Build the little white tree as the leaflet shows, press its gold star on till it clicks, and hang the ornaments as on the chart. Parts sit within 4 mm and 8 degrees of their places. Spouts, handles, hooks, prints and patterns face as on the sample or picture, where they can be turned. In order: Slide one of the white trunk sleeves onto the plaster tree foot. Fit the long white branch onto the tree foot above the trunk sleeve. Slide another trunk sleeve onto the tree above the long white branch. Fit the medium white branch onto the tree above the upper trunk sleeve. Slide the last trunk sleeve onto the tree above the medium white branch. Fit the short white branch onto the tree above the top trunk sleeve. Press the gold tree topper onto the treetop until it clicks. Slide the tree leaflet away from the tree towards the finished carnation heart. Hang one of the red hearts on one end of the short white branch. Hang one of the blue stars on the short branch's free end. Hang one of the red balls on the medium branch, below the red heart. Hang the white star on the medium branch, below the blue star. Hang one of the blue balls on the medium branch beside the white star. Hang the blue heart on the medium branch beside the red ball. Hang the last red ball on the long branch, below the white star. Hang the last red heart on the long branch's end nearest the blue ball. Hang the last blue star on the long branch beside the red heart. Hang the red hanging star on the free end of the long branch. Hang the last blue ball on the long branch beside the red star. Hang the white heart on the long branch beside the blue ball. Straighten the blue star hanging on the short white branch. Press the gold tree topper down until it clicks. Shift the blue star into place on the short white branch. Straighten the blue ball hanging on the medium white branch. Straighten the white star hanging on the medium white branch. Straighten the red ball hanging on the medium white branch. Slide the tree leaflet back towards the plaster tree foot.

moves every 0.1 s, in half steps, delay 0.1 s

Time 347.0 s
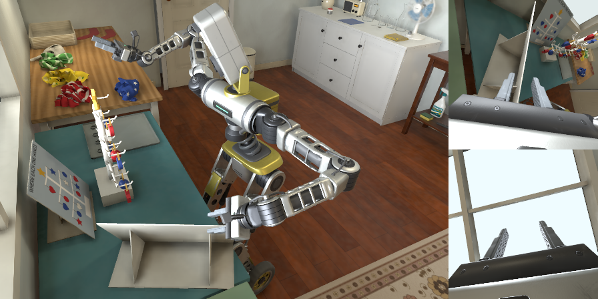C536 R372608580421453461456500590065e466622651 L491686414429561536500449586036e588656437

hold
R500504492500492494500
R500508484501484490500
R500512471501472482500
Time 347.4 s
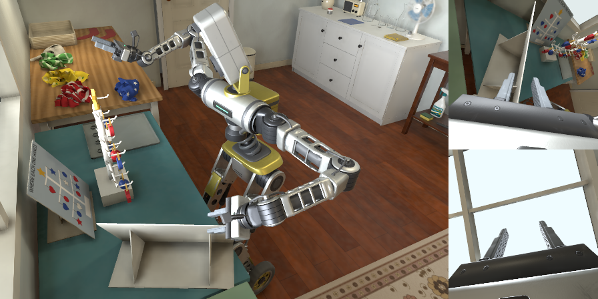C536 R372608579421454459454501589065e466622651 L491686414429561536500449586036e588656437

R501518459503462476494
R503522453507458475500
R502522455510460478500
R502522463511466482494
